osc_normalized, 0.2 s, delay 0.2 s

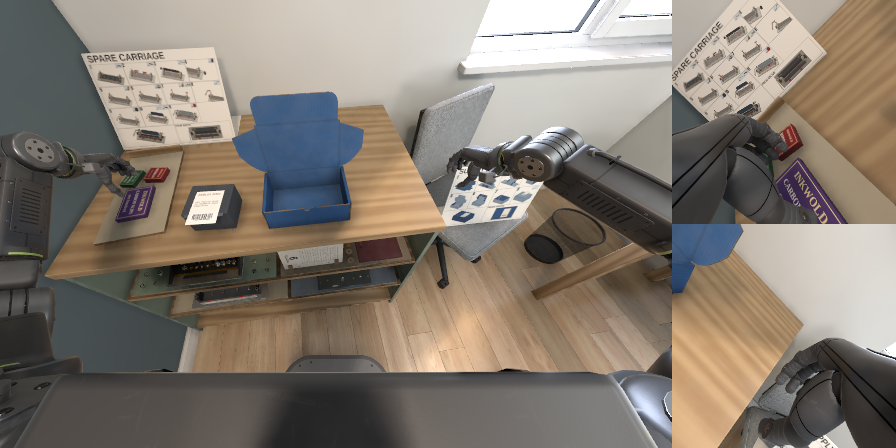R 557 -309 942, 17 4 -98, 95 26 17, 36, tips 13 15 104, 18 63 105, 3 63 105, -11 63 102, -23 65 91. L 562 560 916, 5 1 -100, -99 -12 -5, 62, tips 13 -2 104, 18 -76 105, 3 -77 105, -11 -77 102, -23 -78 91. Base. Head 0 54. Camera 125 0 1339, 58 0 -81, 0 -100 0

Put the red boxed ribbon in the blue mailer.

[0.000, 0.003, 0.001, -0.004, 0.001, 0.000, 0.11, 0.000, 0.000, 0.000, 0.000, 0.000, 0.000, 0.000, 0.000, 0.000, 0.000, 0.000, 0.000, 0.000, 0.000, 0.000, 0.000, 0.003, -0.002, 0.000, 0.000, 0.000, -0.53, 0.000, 0.000, 0.000, 0.000, 0.000, 0.000, 0.000, 0.000, 0.000, 0.000, 0.000, 0.000, 0.000, 0.000, 0.000, 0.083, 0.271, -0.067, 0.000, 0.000]
